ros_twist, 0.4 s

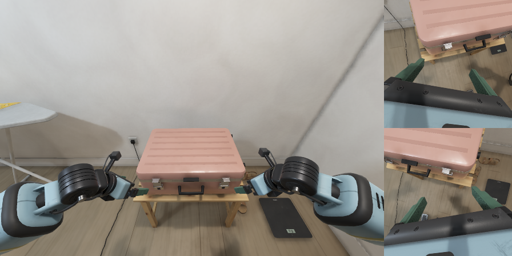R 497 -223 316, 43 20 -88, 43 -90 1, 110. L 494 227 312, 48 -23 -85, -43 -90 0, 110. Base. Head 0 35. Camera 218 0 778, 81 0 -58, 0 -100 0

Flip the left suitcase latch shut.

finished: true
